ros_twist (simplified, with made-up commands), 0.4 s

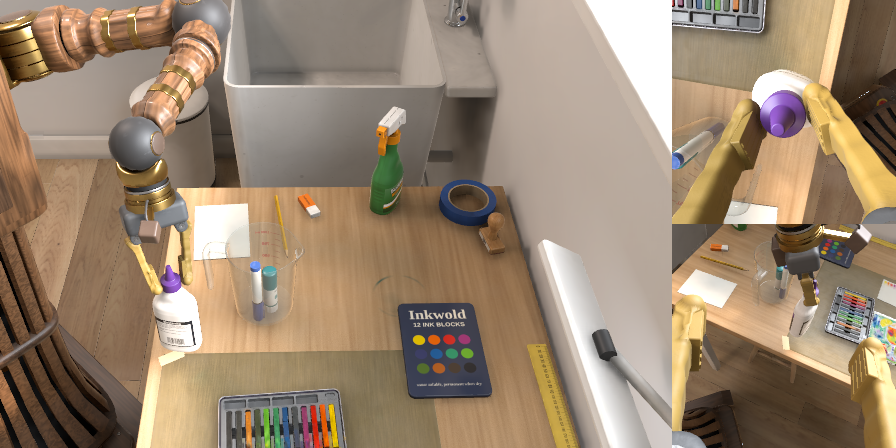R 377 -29 398, 37 79 -49, 87 -48 -11, 100. L 523 140 211, 32 -13 -94, -37 -93 0, 28. Camera 1199 -274 1062, -47 54 -69, 74 68 3

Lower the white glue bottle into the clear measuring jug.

right_twist: {linear: {x: 0.000, y: 0.000, z: 0.000}, angular: {x: 0.00, y: 0.00, z: 0.00}}
right_gripper: {position: 0.100}
left_twist: {linear: {x: -0.012, y: 0.090, z: 0.202}, angular: {x: 0.00, y: 0.00, z: 0.63}}
left_gripper: {position: 0.023}
